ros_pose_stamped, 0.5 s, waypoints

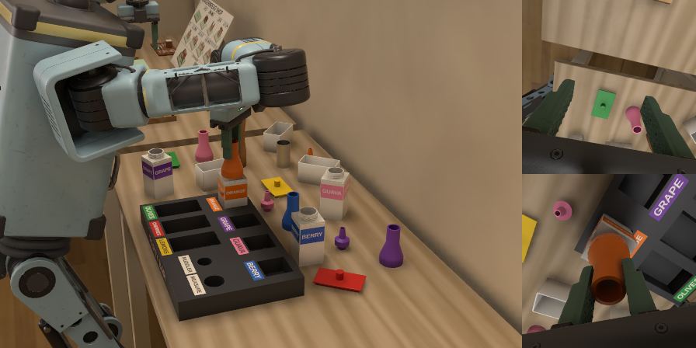R 360 -124 176, 0 1 -100, -82 -57 0, 28. L 349 436 292, 0 0 -100, 99 -17 0, 71. Base. Camera -287 -1472 829, 43 80 -43, 88 -48 -1
right_pose: {position: {x: 0.3601, y: -0.1242, z: 0.1763}, orientation: {x: -0.887, y: 0.463, z: 0.003, w: 0.002}}
right_gripper: {position: 0.0282}
left_pose: {position: {x: 0.3491, y: 0.4355, z: 0.2924}, orientation: {x: -0.765, y: -0.644, z: 0.001, w: 0.002}}
left_gripper: {position: 0.0707}
base: {forward: 0.0000, left: 0.0000, turn_left: 0.000}

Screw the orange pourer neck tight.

right_pose: {position: {x: 0.3605, y: -0.1245, z: 0.1761}, orientation: {x: -0.819, y: 0.574, z: -0.002, w: 0.002}}
right_gripper: {position: 0.0432}
left_pose: {position: {x: 0.3492, y: 0.4355, z: 0.2927}, orientation: {x: -0.765, y: -0.644, z: 0.001, w: 0.002}}
base: {forward: -0.0003, left: -0.0002, turn_left: 0.000}
